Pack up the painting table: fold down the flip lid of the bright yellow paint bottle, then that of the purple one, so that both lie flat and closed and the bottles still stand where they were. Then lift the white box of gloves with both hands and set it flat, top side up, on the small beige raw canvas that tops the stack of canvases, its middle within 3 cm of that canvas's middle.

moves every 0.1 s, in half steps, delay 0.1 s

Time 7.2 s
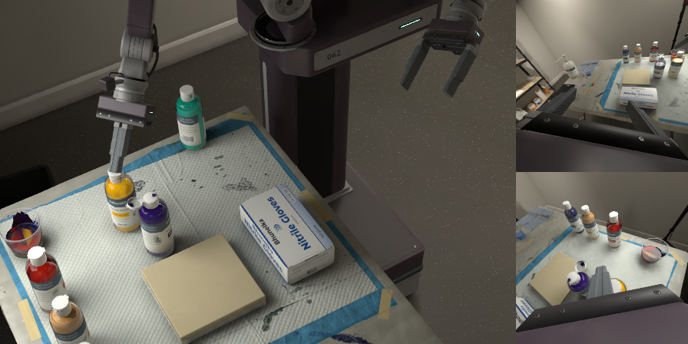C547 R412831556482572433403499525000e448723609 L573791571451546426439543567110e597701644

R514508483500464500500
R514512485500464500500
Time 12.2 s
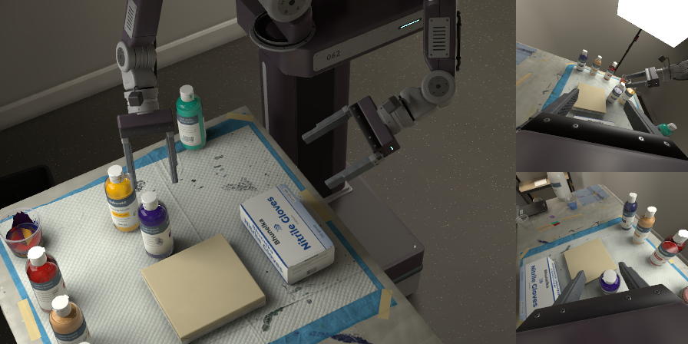C547 R435828546511574434404490473082e452721603 L517803535414544475463480591100e580739606

R531478511510472524500
R533478511510472524500
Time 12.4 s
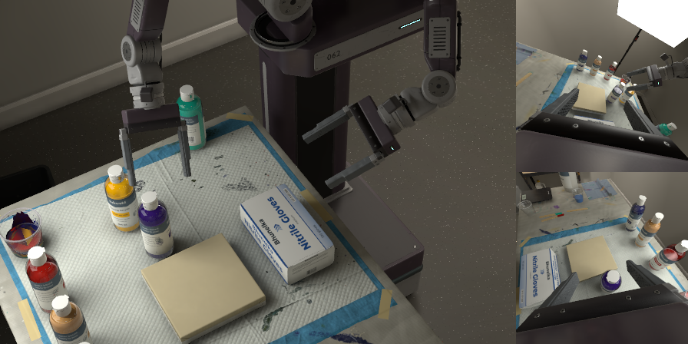C547 R439826547510578439410480461105e458715603 L517803535414544475463480591100e580739606

R533480513509472522500
R533480513511472522500
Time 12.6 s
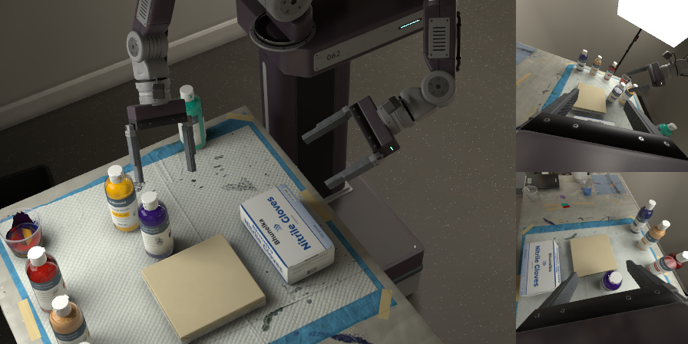C547 R441824548509581442415476454105e460713603 L517803535414544475463480591100e580739606

R533478513511472522500
R533478513511472522500
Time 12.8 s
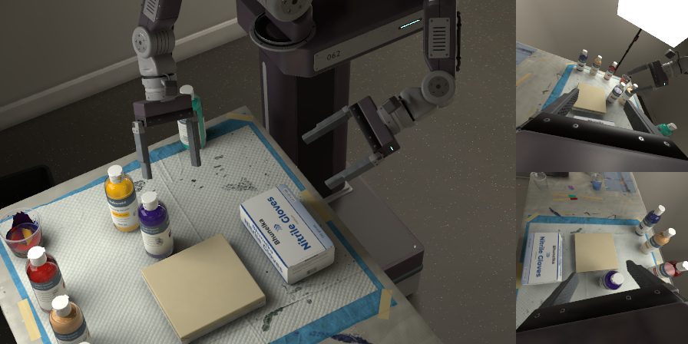C547 R446821549508584447424470442105e467708603 L517803535414544475463480591100e580739606

R533478513510470520500
R533478513510470520500
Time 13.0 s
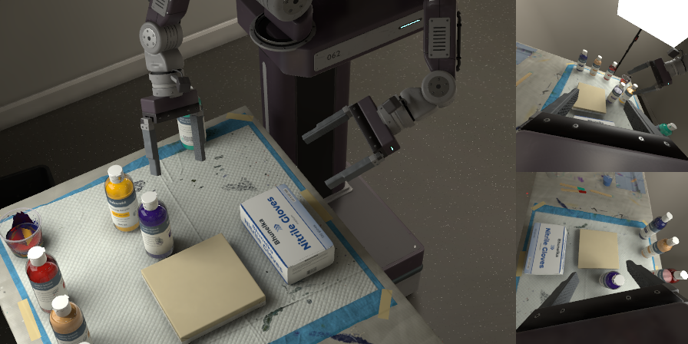C547 R448820550506586450431467435105e469706603 L517803535414544475463480591100e580739606

R535478512510470520500
R538480513510470518500
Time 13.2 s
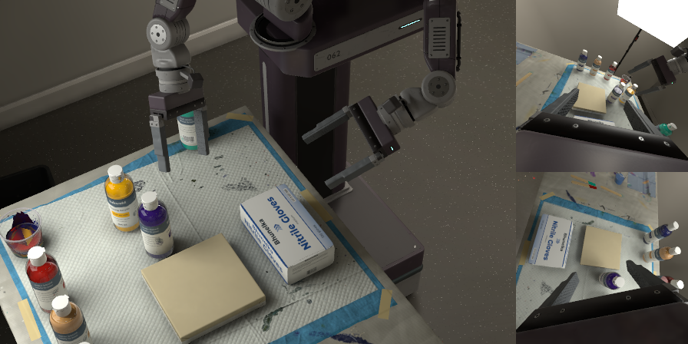C547 R453817552505589455444465425105e476702605 L517803535414544475463480591100e580739606

R538478513512470517500
R540478515512470517500
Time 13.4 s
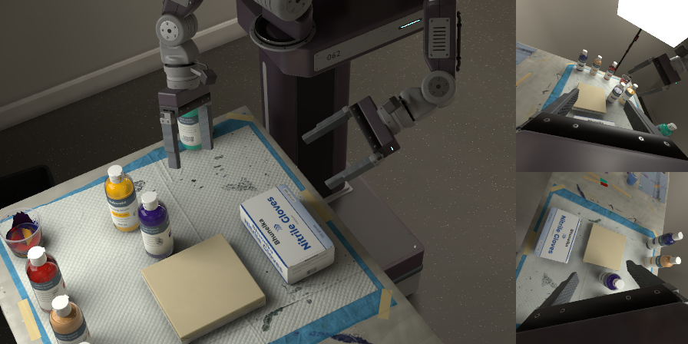C547 R456815553504591458452465419105e479701605 L517803535414544475463480591100e580739606

R540478515512468517500
R542478514511468515500
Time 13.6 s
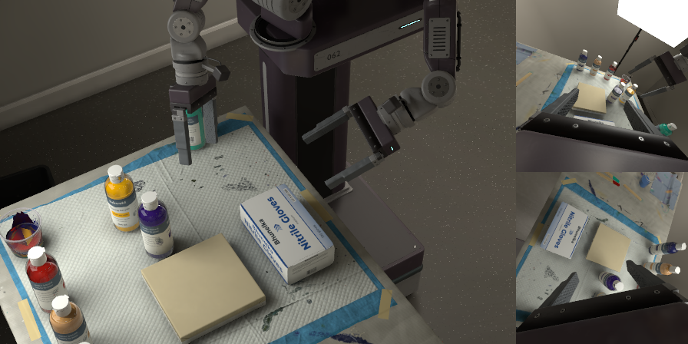C547 R461812554502593463468466412105e486698608 L517803535414544475463480591100e580739606

R542478514511468515500
R545478515512468513500
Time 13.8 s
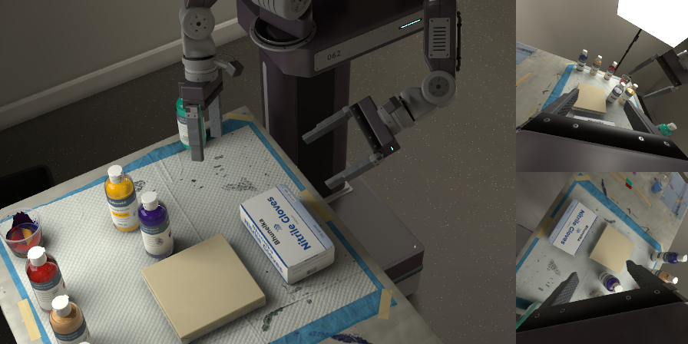C547 R464811555501594466477467408105e488697609 L517803535414544475463480591100e580739606

R549476516512468513500
R552476517512468513500
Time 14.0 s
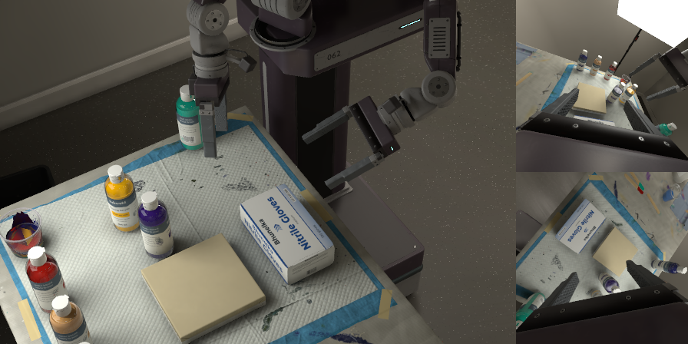C547 R469808556500596470489471405105e492696611 L517803535414544475463480591100e580739606

R556476518512468513500
R555478516510470512500
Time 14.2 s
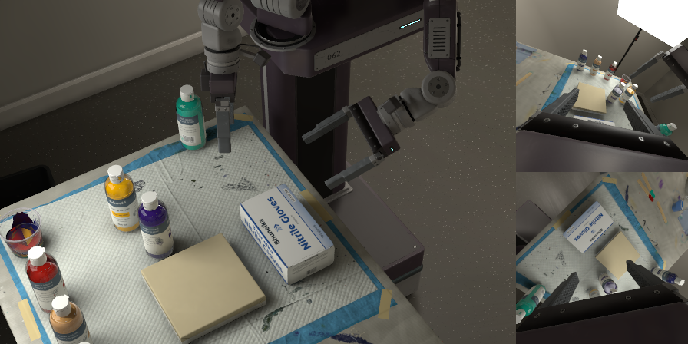C547 R474806558498597475502475403105e496695614 L517803535414544475463480591100e580739606

R544482513507476508500
R530488509506484505500
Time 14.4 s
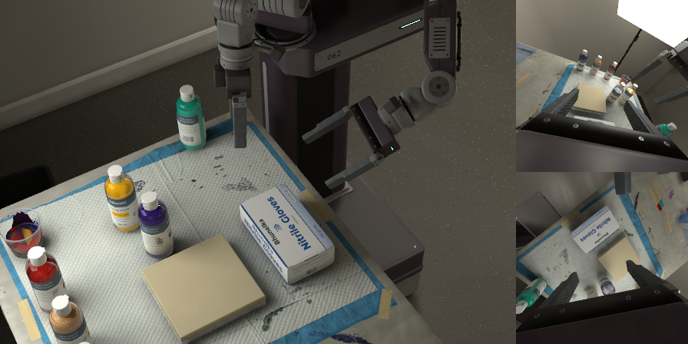C547 R480804559496597477514478403105e499694618 L518803535414544475463480591100e580739606

R514494506
R505498503
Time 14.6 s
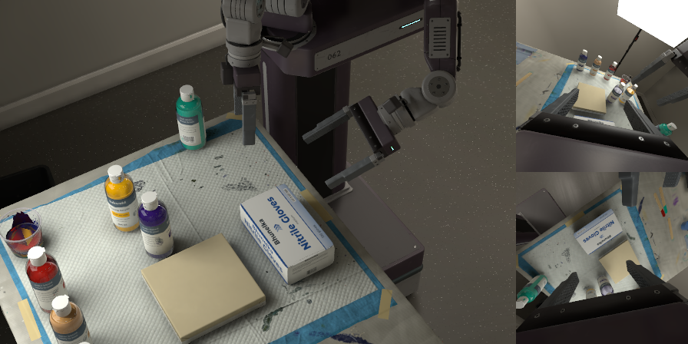C547 R483803560495598479519480404105e501694620 L518803535414544475463480591100e580739606

L501498502
hold
